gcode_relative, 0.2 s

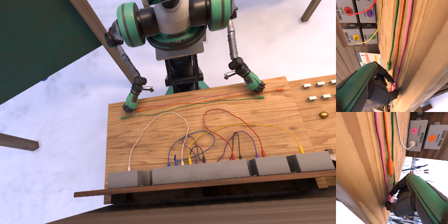R 281 -397 12, 2 -79 -61, 100 2 0, 4, tips 15 33 125, 16 61 126, 6 43 74, -10 40 66, -21 39 60. L 275 442 12, 0 77 -63, -100 -1 -1, 5, tips 14 -32 124, 16 -60 125, 6 -44 74, -10 -40 66, -22 -39 60. Base. Camera 750 26 1021, -37 -14 -92, 8 98 -18

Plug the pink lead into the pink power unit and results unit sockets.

T1 G91 G1 X0.0 Y0.0 Z0.0 A0.0 B0.0 C0.0 S0.0
T1 M100 (thumb) -0.3 3.8 0.1
T1 M100 (index) 0.0 -4.7 0.3
T2 G91 G1 X0.7 Y0.4 Z-0.2 A0.0 B0.0 C0.0 S0.0
T2 M100 (thumb) 0.8 -13.1 -4.2
T2 M100 (index) 1.7 12.0 -3.9
T2 M100 (middle) 0.1 0.1 -3.0
T2 M100 (ring) 0.0 -0.2 -1.9
T2 M100 (little) 0.3 0.1 -2.8
